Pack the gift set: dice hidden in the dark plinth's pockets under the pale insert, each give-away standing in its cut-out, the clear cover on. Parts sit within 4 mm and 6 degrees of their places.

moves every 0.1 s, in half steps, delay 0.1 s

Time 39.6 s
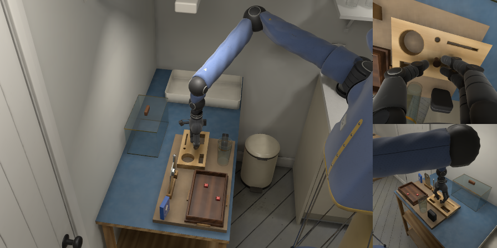C541 R514835607500600500495500600026t500475677i515523678m485523678e582693670

R503520497e496512499
R503510497e495508496
R501502498
hold
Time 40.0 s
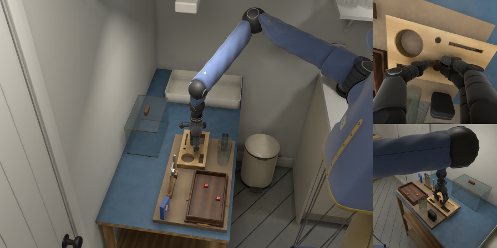C541 R514839606500600500495500600026t500475677i515523678m485523678e581695669

Rt500504500i500496500m500496500
Rt500505500i500495500m500495500
Rt500505500i500495500m500495500
Rt500505500i500495500m500495500
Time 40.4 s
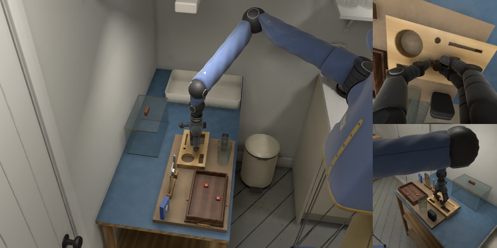C541 R514839607500600500495500600018t500479677i515520678m485520678e581695669

Rt500505500i500495500m500495500
Rt500505500i500495500m500495500
Rt500505500i500495500m500495500
Rt500505500i500494500m500495500
